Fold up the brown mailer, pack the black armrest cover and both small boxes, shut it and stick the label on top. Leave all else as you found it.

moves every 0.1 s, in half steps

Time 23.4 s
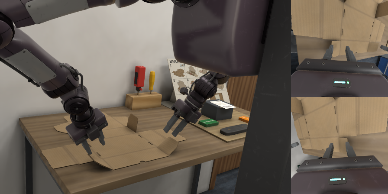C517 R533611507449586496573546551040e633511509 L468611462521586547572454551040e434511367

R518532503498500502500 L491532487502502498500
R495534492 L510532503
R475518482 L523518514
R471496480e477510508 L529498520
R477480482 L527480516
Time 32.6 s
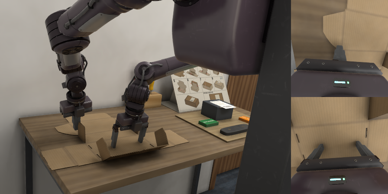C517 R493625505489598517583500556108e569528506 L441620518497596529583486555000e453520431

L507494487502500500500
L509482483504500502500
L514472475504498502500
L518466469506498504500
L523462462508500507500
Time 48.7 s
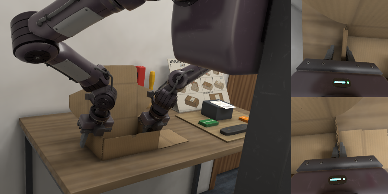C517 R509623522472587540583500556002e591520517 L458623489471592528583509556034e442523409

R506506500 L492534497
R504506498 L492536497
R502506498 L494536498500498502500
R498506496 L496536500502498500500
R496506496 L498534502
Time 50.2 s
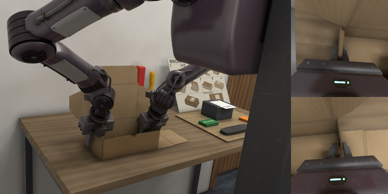C517 R507624522472587540583501556024e590520517 L460622490478592533583500556009e441522408

hold
hold
R504506496502500500476 L502498500500500500524
hold
hold
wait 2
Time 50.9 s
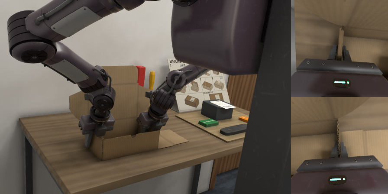C517 R508624522473587540583500556003e590520517 L460622491478592533583500556026e441522408

L500500498
hold
hold
R508504497 L494498494496500504500
R514504501 L483496485487500509500
R516504505 L479496484487500511500
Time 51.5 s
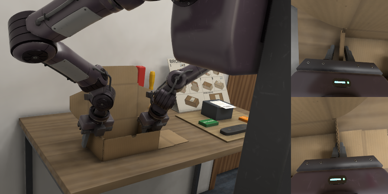C517 R508624522473587540583500556002e591520517 L459622490476592530583503556033e441522409

R514506505 L487496489495500510500
L489504489499500508500
L491516491500500506500
R508504503 L490526493
R506504500 L492534495
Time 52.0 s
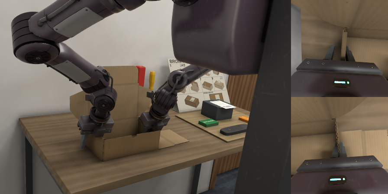C517 R509624522472587540583501556002e591520517 L458623489472592528583509555033e442523410

R504504498 L494536498
R500504498 L494536498500500500500
R496504498 L496536500
R494504496 L498534502504498502500
R492504495 L504520504506498498500
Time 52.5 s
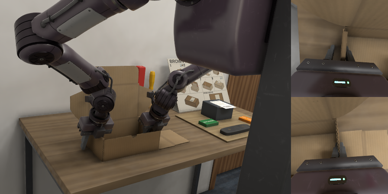C517 R509624522473587540583500556002e590521517 L459624489475593528583506555033e443524410

L512496507510498495500e492494493
R494504498502500502522 L513486509510498495467
R496504498 L510488507
hold
L502496496
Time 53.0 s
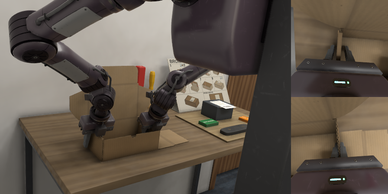C517 R508624522472587540583500556012e591521517 L460623491478592532583500556033e441522408

hold
hold
hold
hold
hold
hold
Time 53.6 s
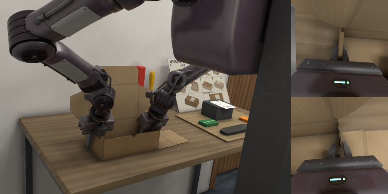C517 R508624522472587540583501556024e591521517 L460622490478592532583500556009e441522408

R504488498e496494504
R504468498e503488508
R502436500e515480511
R506414500500502502476e527472514
R519418508494500506500
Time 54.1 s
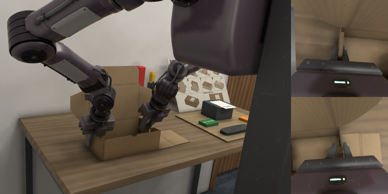C517 R508611522472587541583501555024e595516519 L461622490478592532583500556009e441522408

R541438519487498509500
R566466531479498514500
R581488538472498522500
R589500543468498524500
R589506545470496526500e593462471
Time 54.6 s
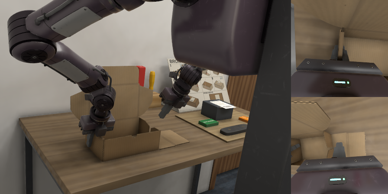C517 R524603529460588524581522555000e623505518 L461622490478592532583500556009e441522408

R583518549474496524500
R576530554478498522500
R570540554480498521500
R560542551484498519500
R545532538491500515500
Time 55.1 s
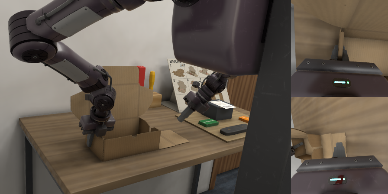C517 R546612545440580503571551548000e633503512 L461622491478592532583500556009e441522408

R529520520493500510500
R512508507
hold
hold
hold
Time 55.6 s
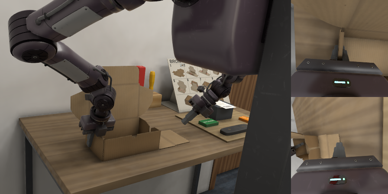C517 R550615549437578500569556546000e633505512 L461622491478592532583500556009e441522408

R500498498
hold
hold
R500496496
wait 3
R500518496 L498500496504500494500
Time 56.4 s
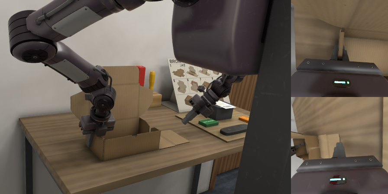C517 R550615548437578500569556546000e633504512 L461622491478592532583500556009e441522408

R500538494500502502500 L498500496509500487500
R497538492498502506500 L498500496509500485500
R487528489493500512500 L498500496507500488500
R462516473488500519500 L498500496505500492500
R437506455484500525500e470534500
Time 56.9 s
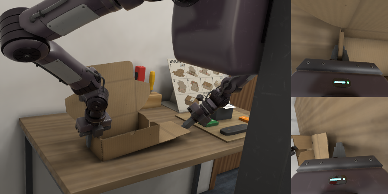C517 R548623547432573497565562544000e628512512 L460622490487592538583489555009e438521402

R422500446489500517500
R418496446 L500500498500500500500
R426494448 L500500498498500504500
R439490455500500500540 L504500500496500506500
R451480464500500500540 L510500505498500504500
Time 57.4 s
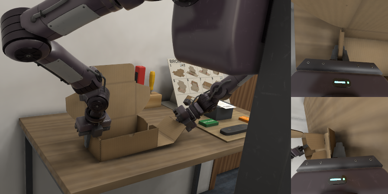C517 R529623533426566493560570539000e623517512 L458622489482592535583495556009e439521404

R458468471500498502540 L517500507500500502500
R454462468502498502540 L523500512500502498500
R443458459502498504537e489494509 L525498512500502500500
R449472462
R475488482
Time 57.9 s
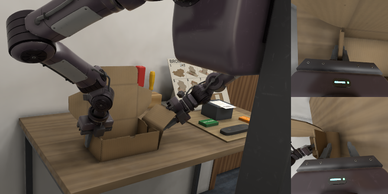C517 R521613528425566492559571538052e623514514 L459622489478592532583501556009e441522407

R492476495
R492468493
R483468487502500500500
R473472480
R464484473
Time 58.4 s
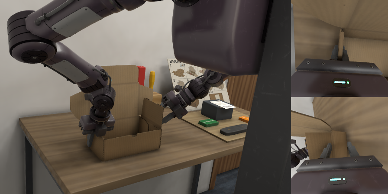C517 R516606525425566493559571539052e625511514 L461622491479592533583499556009e440522407

R458492471 L498500498
R462502471505498490500
R470510472512496475500e452502518
R478522478519494459500e432500525
R483528485526494448500e410500527
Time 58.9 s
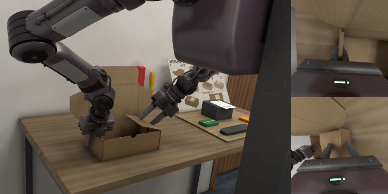C517 R507608519438578498569556546052e615513518 L460622490478592532583501556009e441522407

R491536489529496442500e390506522
R496540494527498442500e377512511
R502542498522498450500e380516497
R504542502519498457480e391516488
R505538508516500471500
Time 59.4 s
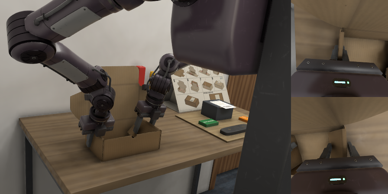C517 R506617518476596515583512555053e586516519 L460622490478592533583500555009e441522407

R503528516513500483500
R509522515511500493500
R511512511508500499500
R517508509508500499500
R525502516510500499500 L498500496
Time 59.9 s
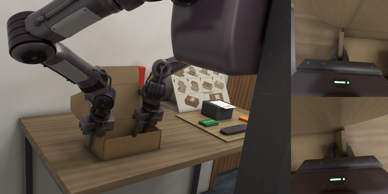C517 R507623521486596525583497556034e581518517 L461622491478592533583500556009e441523408

R533498519514500499500 L492500493
R534496523518500497500 L489500489
R534498523516502497500 L483500487
R529498518514502497500
R523500514
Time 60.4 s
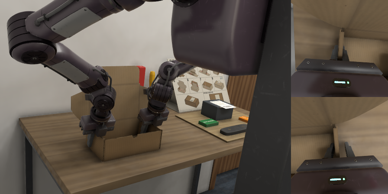C517 R512621523484592535583493556034e586517518 L461622490479592533583499555009e441523407

L487500491
hold
R513504509
R511512509
R509524509 L490500493
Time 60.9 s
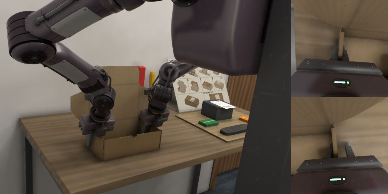C517 R511622524484592536583492556034e585517518 L461622490478592533583500556009e441523407

R509534509 L492500493
R508536507e479512490 L494500496
R506536506502500498500 L496500498
R504536506502500500500 L498500500
R502534504502502500500 L500500502
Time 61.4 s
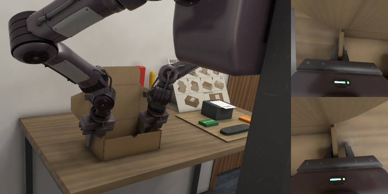C517 R511624523484593534582493556033e583517518 L461622490478592533583500556009e441523408

R498530502504502504500
R492508497501502510500 L502500502
R488488493499502512500
R488484493
R494490494504502504500
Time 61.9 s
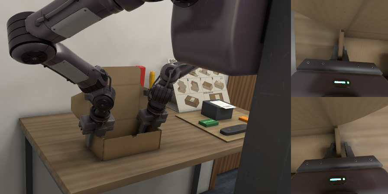C517 R508623522479593531583500556033e586517519 L460622491478592533583500556009e441523407

hold
hold
hold
R502498500
R504498500 L500500498
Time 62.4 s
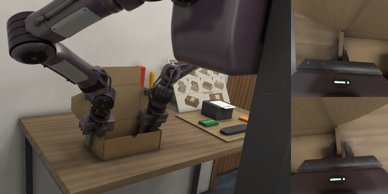C517 R509622522479592532583500555033e587517518 L461622490478592533583500556009e441523407

hold
R502500500
L500502498
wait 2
R502482500
R502460500e505480510
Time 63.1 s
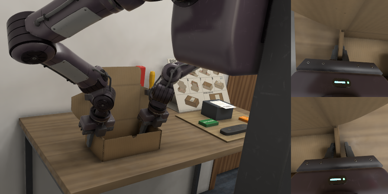C517 R509622522479592532583500555033e588516519 L461622490478592533583500556009e441523407

R502430500500498500500e511466517 Le501496510
R504410502500492498540e517458517
R513416517501476492540
R526440530499456486540 L500500498
R537464543500438480540 L500494498
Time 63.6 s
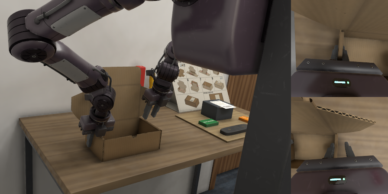C517 R512602526478593528571496570041e594505524 L461622490478592533583500555009e441522408

R546482552500424476534 L500486498
R550490554500418476500e521452510 L502478500
R550490554500416476500 L502480500
R552488556500416474500 L500486498
R552490554500418474500
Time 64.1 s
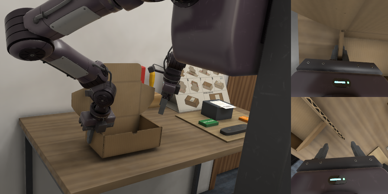C517 R525598541485598513501487599075e601493526 L461619490478592532583500555009e439521407

R550490552500420476500
R546490550500426478500e474470504
R535492537499444482500
R522494524501464488500
R511496509
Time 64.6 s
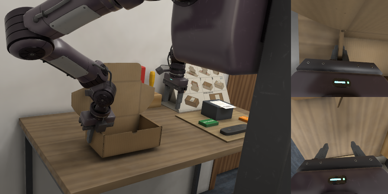C517 R536597553497600506443493582075e597486527 L460619490478592532583500556009e440521407

R504496502502496498500
hold
R500500496500500500500
hold
hold
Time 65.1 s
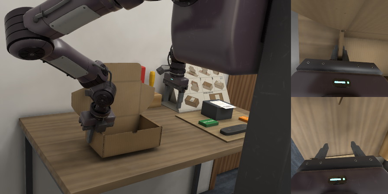C517 R536596553498600507442493581075e596486527 L461619490478592532583500556009e440521407

R500498496
L500498498
R500498496
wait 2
B500497500
B498488500
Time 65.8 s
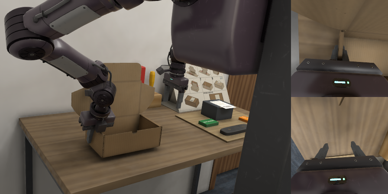C517 R536596553498600507442493581075e597486527 L461619490478592532583500556009e440521407

B496476500
B494464500
B493455499
B492448499
B492444500
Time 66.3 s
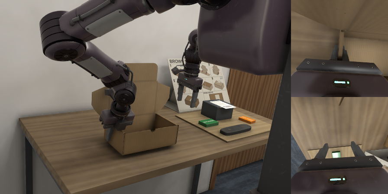C517 R555596562498600507442493581075e616486536 L480618500478592533583500555009e459521417

B492444500
B492448500
B492454499
B494462499
B496473500
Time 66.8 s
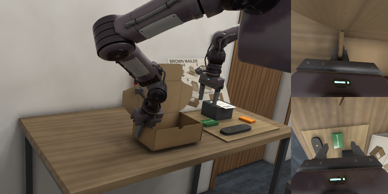C517 R581597575497600506442493581075e640486548 L505618512478592532583501555009e483521429

B498485500
hold
hold
hold
hold
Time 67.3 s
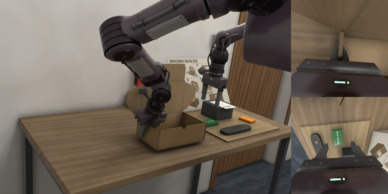C517 R582596576498600507442493581075e643486550 L507619513478592532583500555009e486521430

hold
hold
hold
hold
hold
